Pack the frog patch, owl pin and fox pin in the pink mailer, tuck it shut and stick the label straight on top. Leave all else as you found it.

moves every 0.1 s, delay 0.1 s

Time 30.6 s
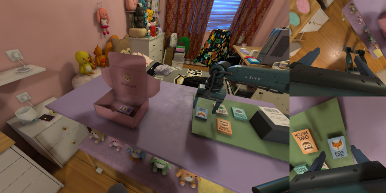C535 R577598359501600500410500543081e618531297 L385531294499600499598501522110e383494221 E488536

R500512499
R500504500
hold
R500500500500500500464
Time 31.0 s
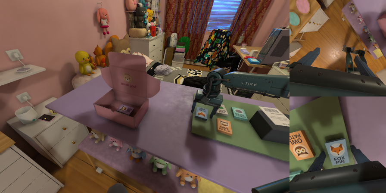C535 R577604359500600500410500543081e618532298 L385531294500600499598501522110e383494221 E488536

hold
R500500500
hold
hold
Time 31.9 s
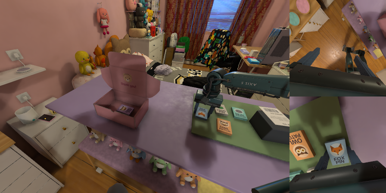C535 R577604359500600500410500543054e618532298 L385531294499600499598501522110e384494221 E488536

R494471498
R488460495
R477459491
R466464488
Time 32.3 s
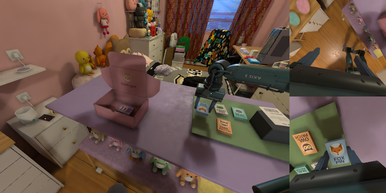C535 R574592358500600501410500543054e618529297 L385531294499600499598501522110e383494221 E488536

R454478484499499500500e487487512
R446491481e482486516
R443498479500499500500
R441499479
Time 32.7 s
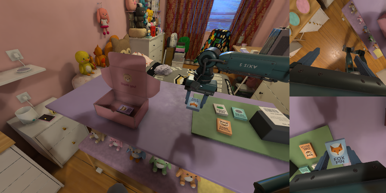C535 R556582351501600500409501542054e613523302 L385531294499600499598501522110e384494221 E488536

R441499481500499501500
R442500485e463491524
R442501495500499500500e456491525
R442500507500499500500e450493524
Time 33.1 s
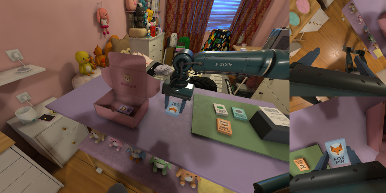C535 R530582342501600501409500541054e599519311 L385531294499600499598501522110e383494221 E488536

R442500518500499501500
R443500525500499501500
R443499528
R445499529501498500500
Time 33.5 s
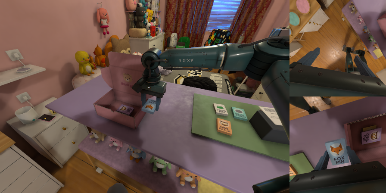C535 R505582348501600500408501540054e575518321 L385531294499600499598501522110e384494221 E488536

R446500528
R450500526
R462500520
R476500513
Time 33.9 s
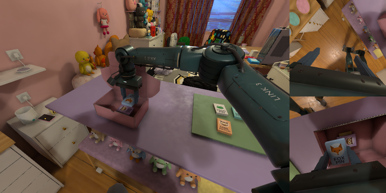C535 R481582359501600499408501538054e547522322 L385531294499600499598501522110e384494221 E488536

R490499508
R498500503
R501500501
hold
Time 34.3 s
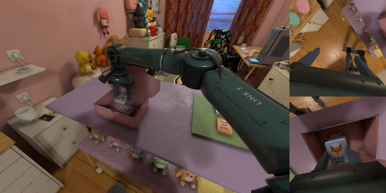C535 R475582362501600500408500538054e538524321 L385531294499600499598501522110e384494221 E488536

R500501501
R499507501
R498515502
R498524503
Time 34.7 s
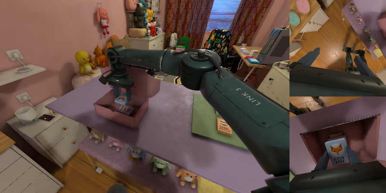C535 R474584362501600500408501538054e538525321 L385531294499600499598501522110e384494221 E488536

R498530503500500501500
R499530501
R499525501
R500517500
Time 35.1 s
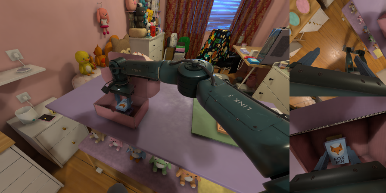C535 R474596363500600500408500538054e536531321 L385531294499600499598501522110e384494221 E488536

R500510500500500500516
hold
R500501500
hold
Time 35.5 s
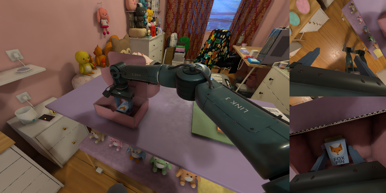C535 R474600363500600500408500538070e536534321 L385531294499600499598501522110e384494221 E488536

hold
hold
R500492500
R500481500500500500497
R501467498
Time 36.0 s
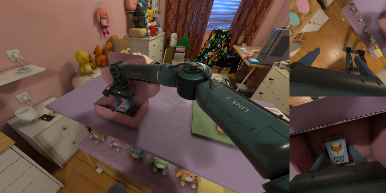C535 R474597363500600500408500538070e536533321 L385531294500600499598501522110e384494221 E488536

R503458493500502501491e510473500
R508456482499506504500
R514461471497511506493
R519466460496515508500
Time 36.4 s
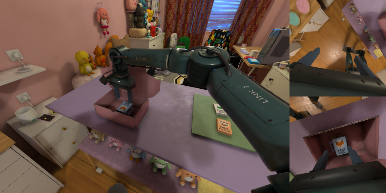C535 R476580358496600500410497544056e543523322 L385532294500600499598501522110e384494221 E488536

R522470453496517509497
R523473451496518510500
R522475453495517509500e551485489
R517482465496513507500e536488489
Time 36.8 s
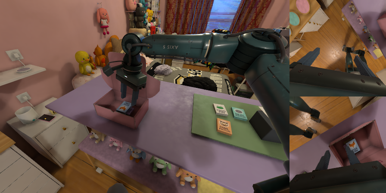C535 R486567339482598497425488565050e566514321 L385531294500600499598501522110e383494221 E488536

R510488478497508504500
R504495489498504502500
hold
hold
